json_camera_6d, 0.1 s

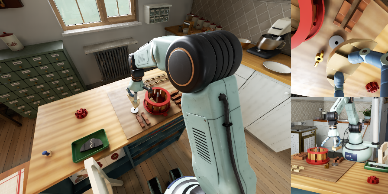R -62 10 685, -10 71 69, -87 28 -41, 92, tips 0 -111 126, 24 11 133, -21 11 131. Base. Camera 664, 0 -68 -73
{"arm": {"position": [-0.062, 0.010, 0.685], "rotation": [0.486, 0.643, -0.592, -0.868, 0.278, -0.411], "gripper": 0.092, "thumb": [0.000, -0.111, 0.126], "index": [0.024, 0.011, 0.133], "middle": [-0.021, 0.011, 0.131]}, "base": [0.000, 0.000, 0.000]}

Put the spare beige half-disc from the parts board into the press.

{"arm": {"position": [-0.006, -0.010, 0.701], "rotation": [0.494, 0.637, -0.593, -0.865, 0.288, -0.411], "gripper": 0.077, "thumb": [0.000, -0.112, 0.126], "index": [0.019, 0.011, 0.130], "middle": [-0.015, 0.010, 0.129]}, "base": [0.000, 0.000, 0.000]}
